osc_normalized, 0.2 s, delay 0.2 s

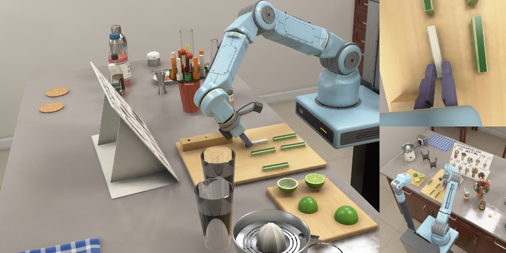R 511 268 33, -55 -1 -83, -3 100 0, 11. Base. Camera 930 1490 714, -18 -89 -43, -97 23 -8

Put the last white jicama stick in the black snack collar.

[0.000, -0.018, 0.151, 0.014, -0.027, 0.013, 0.78, 0.000, 0.000, 0.000]
